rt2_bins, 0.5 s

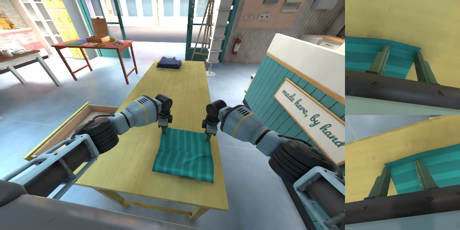R 611 -128 817, 1 0 -100, -100 1 -1, 48. L 625 127 814, 0 0 -100, 100 -1 0, 48. Base. Head 9 43. Camera 171 12 1369, 72 11 -68, 15 -99 0

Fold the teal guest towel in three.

0 128 128 128 128 128 128 145 128 128 128 128 128 128 144 128 128 128 128 128
